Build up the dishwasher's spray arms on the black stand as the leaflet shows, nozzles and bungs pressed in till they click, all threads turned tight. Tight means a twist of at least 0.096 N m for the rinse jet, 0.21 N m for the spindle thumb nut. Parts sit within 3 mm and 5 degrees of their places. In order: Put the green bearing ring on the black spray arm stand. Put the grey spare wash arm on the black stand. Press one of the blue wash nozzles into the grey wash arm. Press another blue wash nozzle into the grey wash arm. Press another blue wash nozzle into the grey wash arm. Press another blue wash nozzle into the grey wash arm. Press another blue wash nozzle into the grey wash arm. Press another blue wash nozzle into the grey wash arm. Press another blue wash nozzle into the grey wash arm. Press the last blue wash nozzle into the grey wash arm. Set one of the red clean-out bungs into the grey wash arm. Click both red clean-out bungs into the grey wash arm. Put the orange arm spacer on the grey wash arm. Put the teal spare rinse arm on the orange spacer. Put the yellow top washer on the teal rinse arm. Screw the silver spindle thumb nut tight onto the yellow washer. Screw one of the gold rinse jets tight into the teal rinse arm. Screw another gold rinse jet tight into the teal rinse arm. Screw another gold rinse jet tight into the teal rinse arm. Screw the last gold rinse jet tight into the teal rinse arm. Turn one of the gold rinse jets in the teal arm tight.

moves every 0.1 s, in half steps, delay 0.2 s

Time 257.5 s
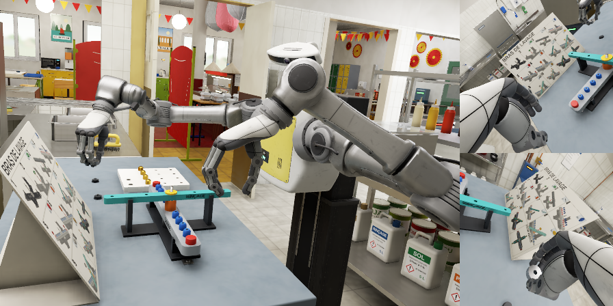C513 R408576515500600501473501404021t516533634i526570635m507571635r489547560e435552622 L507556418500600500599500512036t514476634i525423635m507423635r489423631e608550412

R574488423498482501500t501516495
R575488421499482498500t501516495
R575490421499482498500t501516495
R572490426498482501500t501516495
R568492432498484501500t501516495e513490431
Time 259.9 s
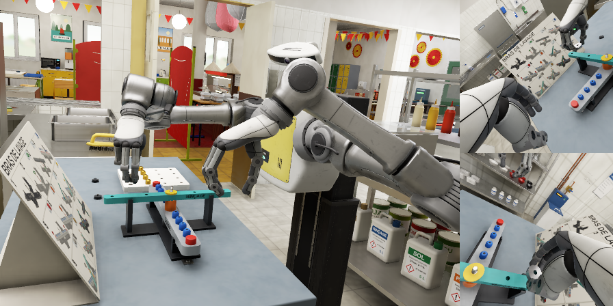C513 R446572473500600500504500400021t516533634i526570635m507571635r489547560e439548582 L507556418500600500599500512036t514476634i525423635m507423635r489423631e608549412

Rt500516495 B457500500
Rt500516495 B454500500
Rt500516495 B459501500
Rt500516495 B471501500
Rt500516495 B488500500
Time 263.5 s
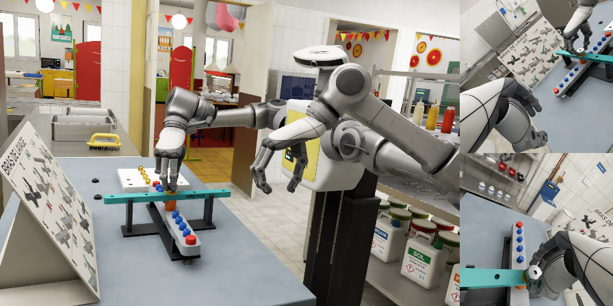C513 R469579483500600500483500402021t516533634i526570635m507571635r489547560e462553593 L530556427500600500599500512036t514476634i525423635m507423635r489423631e631549421

R503498501500534500500t499516495
R503498501500530500500t499516495i498494498
R503498501501518502500t499516495
Rt499517495
R501498504500502500500t499517495m500492497
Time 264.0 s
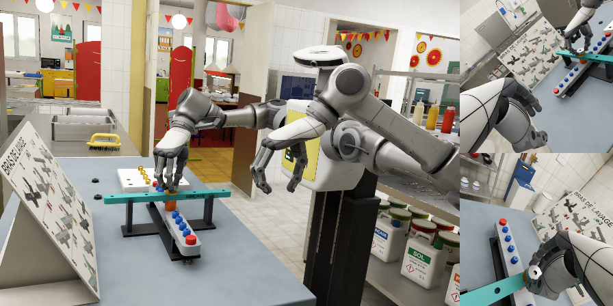C513 R469579483500600499454500411021t516532634i526569635m506570635r489547560e463554590 L530556427500600500599500512036t514476634i525423635m507423635r489423631e631549421

Rt499517495
Rt499517495
Rt499512497i499495499m500494498
Rt500504499i500498499m500498499
Rt500499500i500501500m500501500
hold
R504500500i500501500
R522502492t500499500i500501500m500501500
R542504486t500497500i500503500m500503500
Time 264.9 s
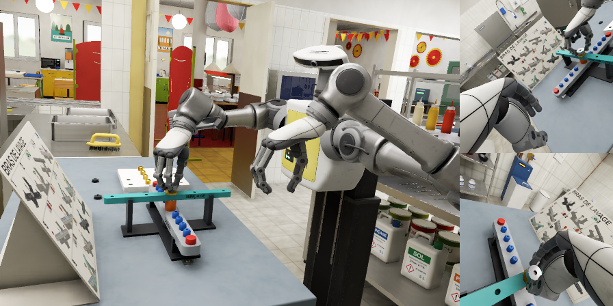C513 R469579483500600500453500412025t515531634i526571635m507572635r489547560e463554590 L530556427500600500599500512036t514476634i525423635m507423635r489423631e631549421

R539502502t499495500i500504500m500505500r500499503
R522500524500498500500r500497506
R487498535m500501500r500497507
R460498534500498500500m500497500r500498507
R444500534502498499500m499491499
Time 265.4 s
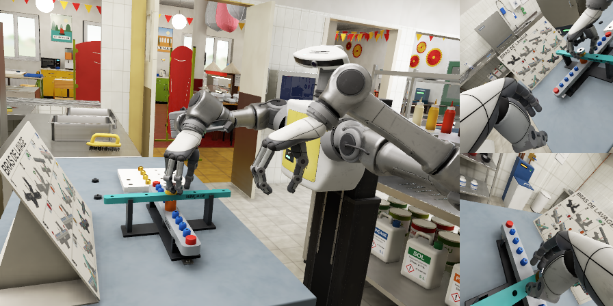C513 R476580483500600500453500412034t515526634i526575635m507579636r489545563e464555588 L530556427500600500599500512036t514476634i525423635m507423635r489423631e631549421

R446500531m498486497r500500503
R459500505500500500500i497491499m499488497e498492505
R478500470500498500500i497488499m500498499
R487498454i498493500m500502501
R489500459501498502500i500499500
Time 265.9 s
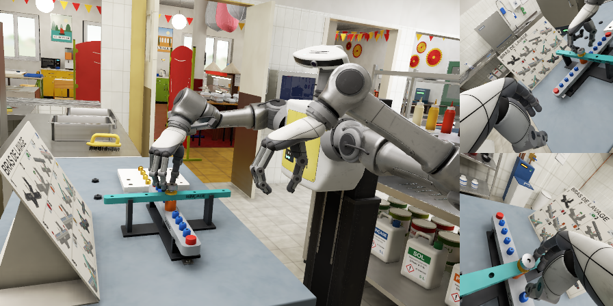C513 R465580488500600500455500410034t514526634i527579636m506573635r489543571e461555596 L529556427500600500599500512036t514476634i525423635m507423635r489423631e630549421

R508498469i500502500
R529496481498498501500m500501500
R547498482i500502500
R559498482497498499500t501508499
R558496502500498500500t503516498
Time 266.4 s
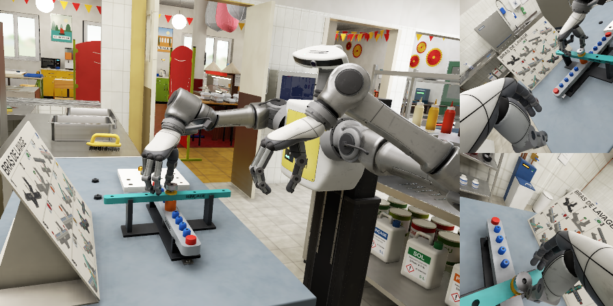C513 R463580479500600501457500410040t513519635i525575635m507575635r489543571e464552587 L529556427501600500599499512036t514476634i525423635m507423635r489423631e630549421

R541498529500498500500t503518498
R523500545t501507499
R511498545499498498500t500499500
R486498537t499496501
R460500530502498499500
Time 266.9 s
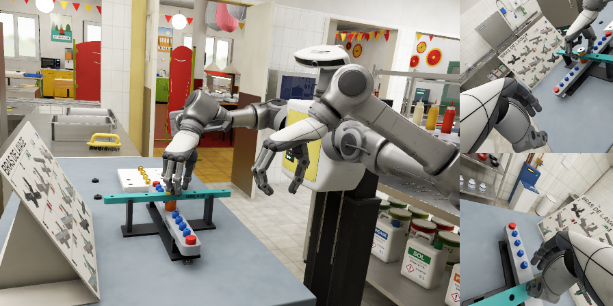C513 R476580481500600500460500408030t515530633i525576635m507576635r489543571e464555588 L530556426500600500599500512036t514476634i525423635m507423635r489423631e631549421

R443500530502498499500m498490498
R443500526m498486497
R458500503500500500500i498491499m499488497
R481500471i498489499m500498500
R491498454501498502500m500502501
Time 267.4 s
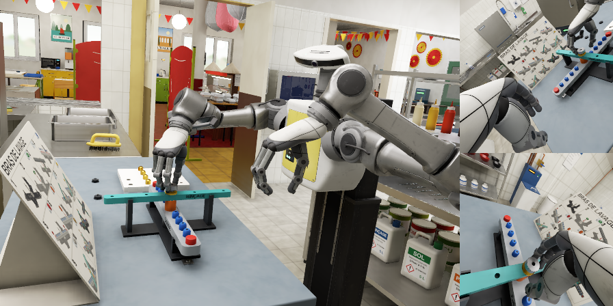C513 R466580488500600500462500407038t514525634i527584636m507575635r489543571e461555596 L530556427500600500599500512036t514476634i525423635m507423635r489423631e631549421

R494498455501498502500i501500500m501504501
R511498468500498500500i501502500e510488469
R532496484498498501500m500501500
R548496486498496501500
R559498486t502509499
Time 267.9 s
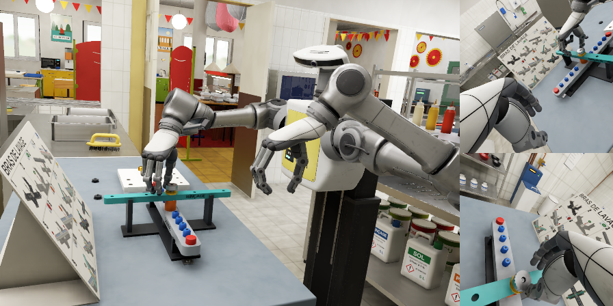C513 R463580479500600501464501407037t514522635i526575635m507576635r489543571e464552588 L530556427500600500599500512036t514476634i525423635m507423635r489423631e630550421

R556498507t503516498
R542498533498500501500t503519498
R522500547499498498500t501508499
R507498547499496498500t500499500
R483498534t499496501
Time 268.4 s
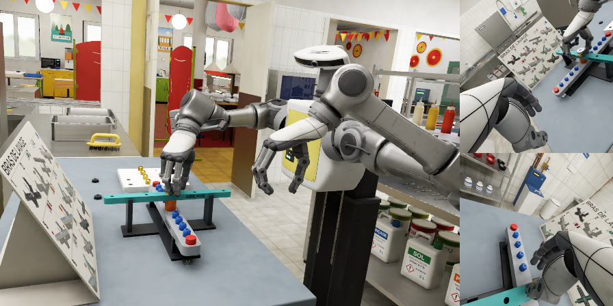C513 R475580479499600500466500406032t515528634i526576635m507576635r489543571e464554588 L531556426500600501599500512036t514476634i525423635m507423635r489423631e631550421

R458500524
R441500524502500499500m498491498
R441500524502498499500t500499500m498486497
R460500500i497492499m499489497
R484498468500500500500i497489499m500499500
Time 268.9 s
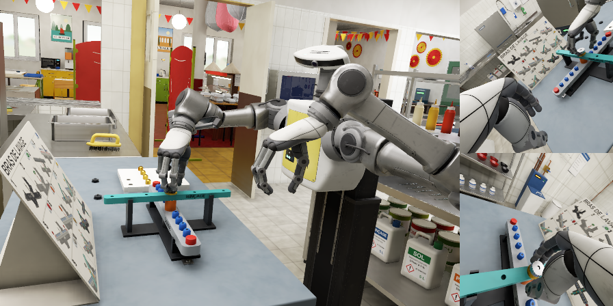C513 R469579486500600500469500405040t515526634i528583636m507582637r489543571e461555596 L530556426500600500599500512036t514476634i525423635m507423635r489423631e631549421

R495498453501498502500m500503501
R498498456i500499500
R513498472498498501500i501501500
R531498486
R550498490498496501500i500501500
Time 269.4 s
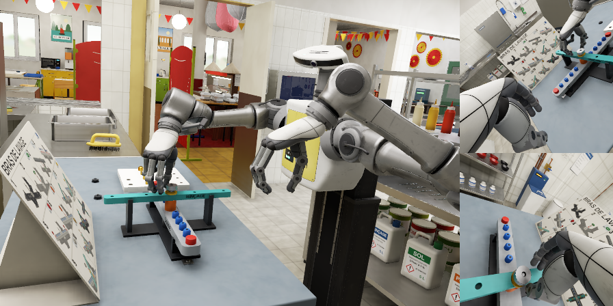C513 R463580479500600501471501404033t514526634i525574635m506575635r489543571e463553589 L530556427500600500599500512036t514476634i525423635m507423635r489423631e630550421

R560498490t501508499
R553498510t503516499
R537498535499498498500t503518498
R520500548t501508499
R505498547500498500500t500499500
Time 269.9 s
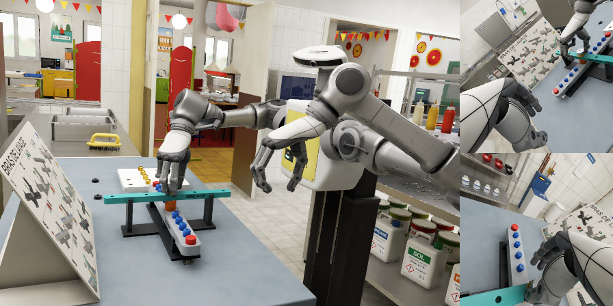C513 R473579478499600500473500404037t514522634i525575635m506575635r489543571e464553587 L530556427500600500599500512036t514476634i525423635m507423635r489423631e631550421

R481498535500498500500t499496501e491496527
R455500523
R438500521502498499500m498491498
R440500523m498486497
R458500520i498491499m500489497
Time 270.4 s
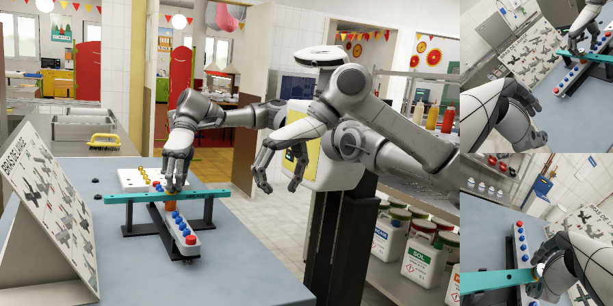C513 R474579486500600499476499403037t515527634i525575635m508586637r489543571e461554595 L530556427500600500599500512036t514476634i525423635m507423635r489423631e631549421

Ri498488499m500499500
Ri499492499m500503501
R504498500i500499500
hold
Ri501502500
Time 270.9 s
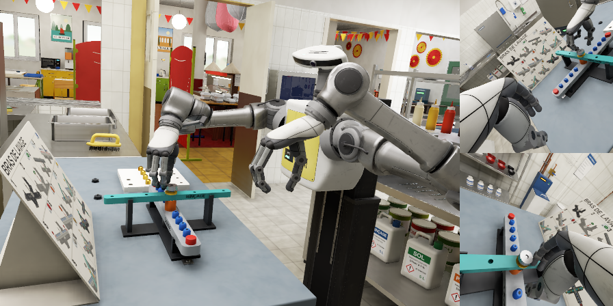C513 R463580489500600500477500403032t514526634i525574635m506574635r489543571e460554599 L529556427500600500599500512036t514476634i525423635m507423635r489423631e630550421

R503498490
R504498466500498500500i501503500
R501498452
R498498454498498501500
R504498466498496501500
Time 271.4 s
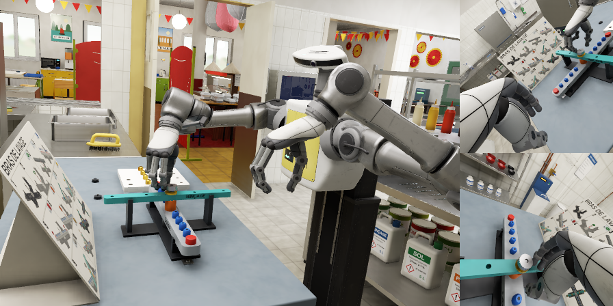C513 R463580486500600500477500403033t514526634i526575635m506575635r489543571e461553595 L530556427500600500599500512036t514476634i525423635m507423635r489423631e631550421

R523498483i500499500
R542498493498498501500
R557498491t501506499
R558498502500498500500t502513498
R544498526500498500500t503519498
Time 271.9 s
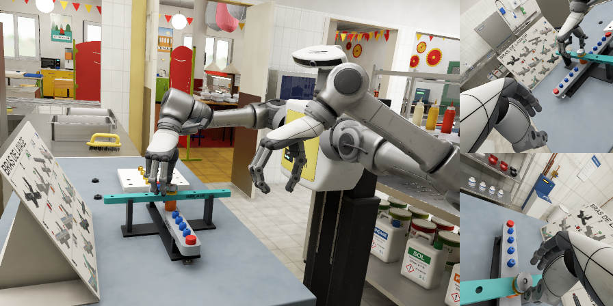C513 R466580478500600500480500402044t513515635i526576635m506576635r489543571e464552588 L529556427501600500599499512036t514476634i525423635m507423635r489423631e630549421

R524498547t503515498
R509498552499498498500t500502500
R490498540t499497501
R466500523500498500500t499495501
R444500517m499494499
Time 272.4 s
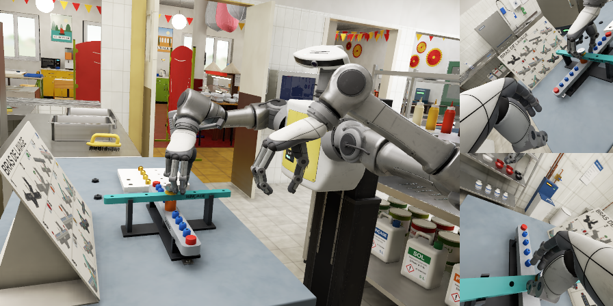C513 R476580484500600500482500402029t515531633i526575635m506576635r489543571e462555593 L530556427500600500599500512036t514476634i525423635m507423635r489423631e631549421

R434502518502500499500m498489498
R446502505502498499500m499487497
R473498480i497490499m500494499
R497496458i498491499m500501500e511482455
R503496452499498503500i499498500e513486450
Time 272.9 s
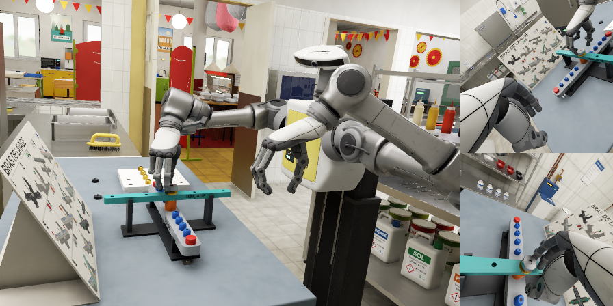C513 R464580487501600500485500401036t514526634i527582636m506574635r489543571e461554597 L530556427500600500599500512036t514476634i525423635m507423635r489423631e631549421

R510498464i500501500e512498463
R526498484498498501500e507498478
R541498495e505502485
R556498496499496498500t501505499
R558498506t502512499
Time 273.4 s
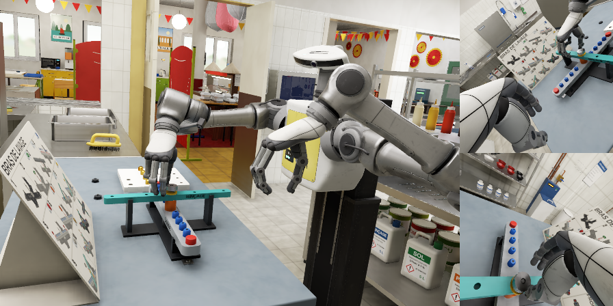C513 R464580477500600501486500401038t514521635i525575635m506575635r489543571e463551588 L529556427500600500599500512036t514476634i525423635m507423635r489423631e630550421

R544498531498498501500t503518498
R522498547t503516498
R506500551500498500500t501503500
R487498539t499497501
R464498522t499495501
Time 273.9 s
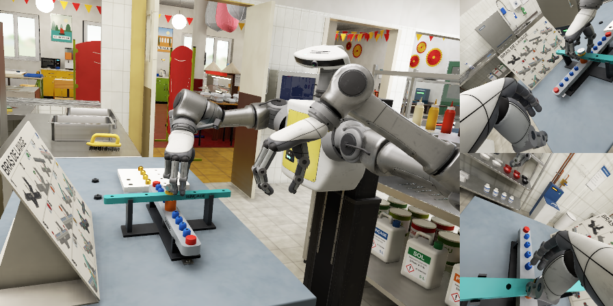C513 R476580482500600500489500401030t515529633i525576635m506575635r489543571e462554592 L530556426500600501599500512036t514476634i525423635m507423635r489423631e631550421

R443500513502498499500
R434502512m498488498
R448500503500500500500m499487498
R477498479500500500500i498489499m500495499
R501496457i499491499m500501500
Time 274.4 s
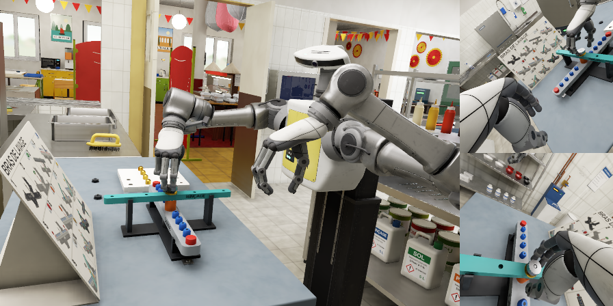C513 R467580486500600500493500400039t515526634i528585636m507578635r489543571e461554597 L530556426500600500599500512036t514476634i525423635m507423635r489423631e631549421

R505498451501498502500i500498500m500503501
R512498463i500501500
R529498487498498501500i500502500
R543496501498496501500
R558496500t501505499
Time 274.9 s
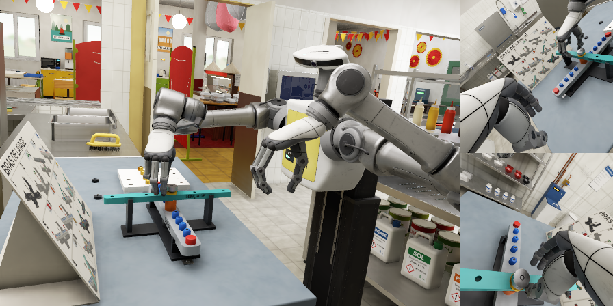C513 R464580477500600501494501400034t514525634i526574635m506575636r489543571e463552588 L530556427500600500599500512036t514476634i525423635m507423635r489423631e630550421

R557498510t502512499
R538498533498498501500t503518499
R514500548t503515498
R500500551499498498500t500503500
R486500537501498497500t499497500
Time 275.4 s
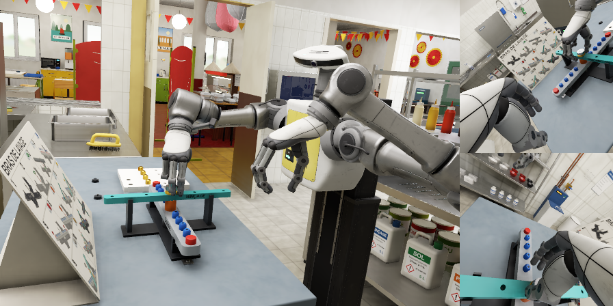C513 R475579480499600500497500400034t514526634i526575635m506575636r489543571e463553590 L531556427500600500599500512036t514476634i525423635m507423635r489423631e631550421

R467498519502498499500
R447500507502498499500m499493498
R436500507t500499500m498488497
R448500498500500500500m499488497
R479500478i497490499m500496499
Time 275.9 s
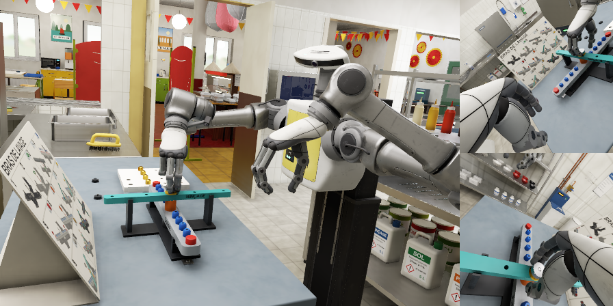C513 R470579486500600500500500400039t515527634i527579636m507584637r489543571e461554596 L530556427500600500599500512036t514476634i525423635m507423635r489423631e631549421

R504496460501498502500i499492499m500501500
R511496455i500499500m500503501
R518498468499498503500e510490464
R530498489498498501500e504496483
R541498502498498501500i500501500e502502495
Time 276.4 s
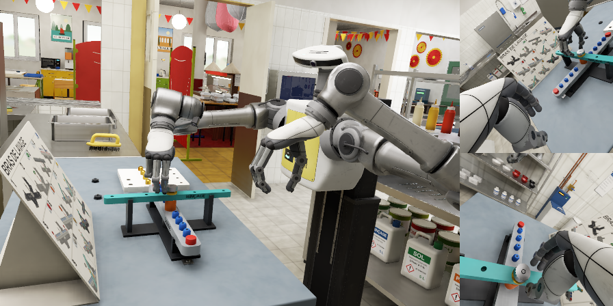C513 R464580479500600501501501400031t515526634i525574635m506574635r489543571e463552589 L530556427500600500599500512036t514476634i525423635m507423635r489423631e630550421

R555498503497496499500
R543496512499498498500t502510499
R509496529t503517499
R480498533t503517499
R480500520t502513499
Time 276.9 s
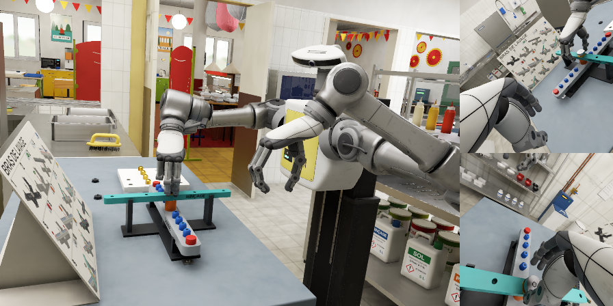C513 R471580479500600500504500400044t513515635i525575635m506575635r489543571e463552589 L529556427500600500599500512036t514476634i525423635m507423635r489423631e631550421

Rt501508499
hold
Rt501504499
Rt500501500i500497500m500496500
Rt500499500i500496500m500495500
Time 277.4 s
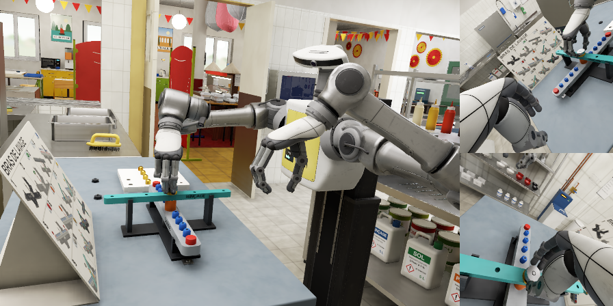C513 R469580483500600500503500400029t515530634i525575635m506575635r489543571e462553593 L530556427500600500599500512036t514476634i525423635m507423635r489423631e631549421

Ri500496500m500495500
R501498504i500496500m500495500
Ri500496500m501495500
Ri500498500m501495500
Rt500506499i500497499m500497499
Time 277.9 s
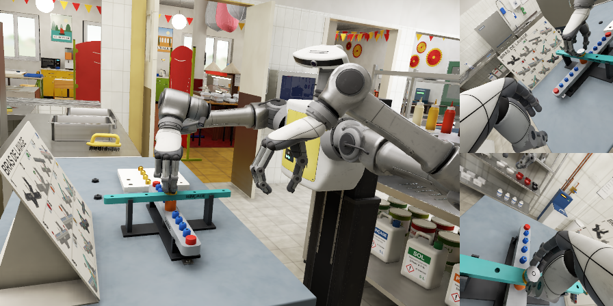C513 R469580482500600500503500400026t515528634i525571635m506569636r489543571e462552593 L530556427500600500599500512036t514476634i525423635m507423635r489423631e631549421

Rt502521494i499491497m499491495r500500498
Rt504533488i498484495m499485492r500500497
Rt504536485i497482494m499483492r500500497
R503496501500508500500t503529490i497484495m499486494r500500497
R503496501500524500500t502525492i497486496m500488495r500500497
R501498504500534500500t502525491m500489495r500500497
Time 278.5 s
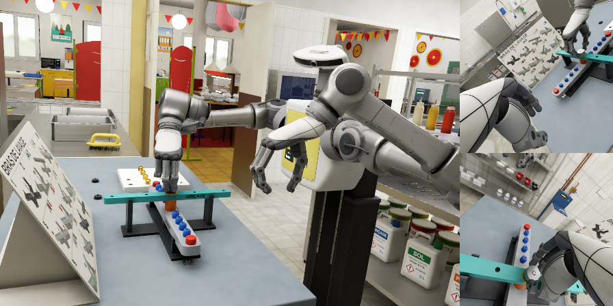C513 R469580483500600500502500400019t515532634i526569635m506566635r489543568e462553593 L530556427500600500599500512036t514476634i525423635m507423635r489423631e631549421

R503498503498538501500t503529489i497485495m500488495r500501497
R503498503500538500500t503533487i497483494m499486494r500501497
R505498502500538500500t504536485i497482493m499485493r500501497
R504498500501540502500t504535485
R504498500501540502500t504535485r500501498
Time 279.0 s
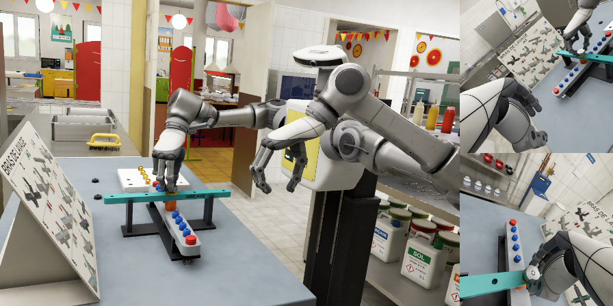C513 R468580483501600500471500404018t515532634i526568635m507564635r489545563e462553592 L530556427500600500599500512036t514476634i525423635m507423635r489423631e631549421

R506498500500534500500t504536485m499486493
R506498500500524500500t504536485r500502499
R506498500500516500500t504536484
R501498502500496500500t504536484
Rt504536484
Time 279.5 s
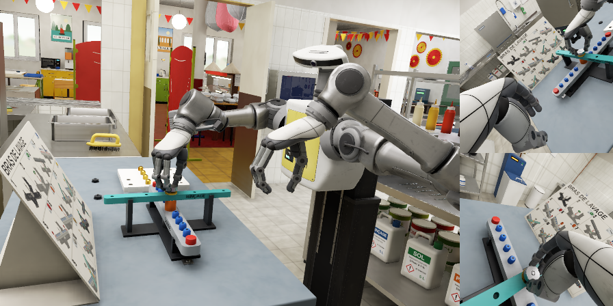C513 R468580483500600500445500416018t515531634i526567635m506564634r489547560e463554589 L530556427500600500599500512036t514476634i525423635m507423635r489423631e631550421

R503498501t504535484
Rt503535485
Rt503535485
R504498500500506500500t503535485m500487494
R506498500500520500500t503535485
R507498497500532500500t503535485
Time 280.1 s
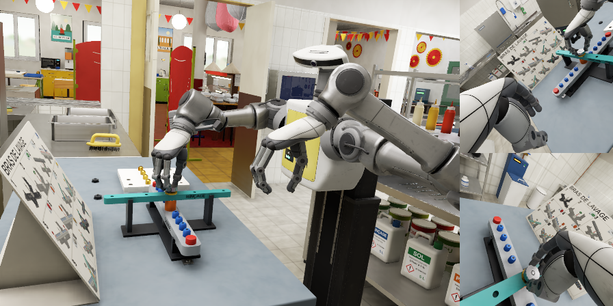C513 R468580483500600500448500415018t516532634i526568635m505563634r489547560e463554589 L530556427500600500599500512036t514476634i525423635m507423635r489423631e631550421

R507498497500536500500t503535485
R507498497500538500500t503535485i496482493m501490495
R507498497501538502500t503535485i496481493m501492496
R507498495501536502500t503535485
R509498495500522500500t503535485
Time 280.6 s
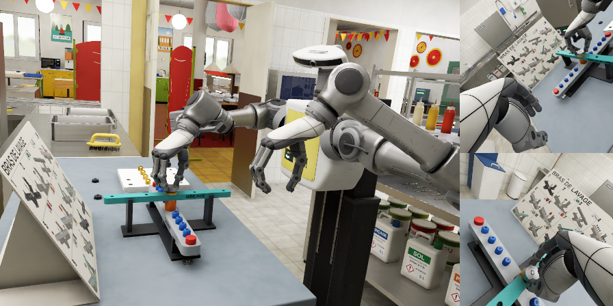C513 R468580484500600500426500433016t515532634i527568635m506560633r489547560e465554585 L529556427500600500599500512036t514476634i525423635m507423635r489423631e630550421

Rt503536485
R507498495498504501500t503536485
Rt503536485
Rt503536484
R503498501500500500500t503536484
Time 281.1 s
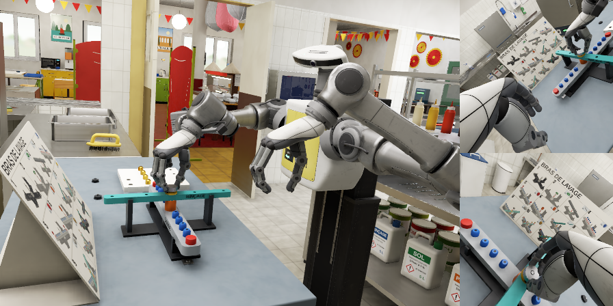C513 R468580484500600500418500442017t515532634i527568635m507561634r489547560e466554582 L530556427500600500599500512036t514476634i525423635m507423635r489423631e631550421

Rt503536484m499492496
Rt503535485i495480492
Rt503535485
R501498502500500500500t503535485
Rt503535485i496479492
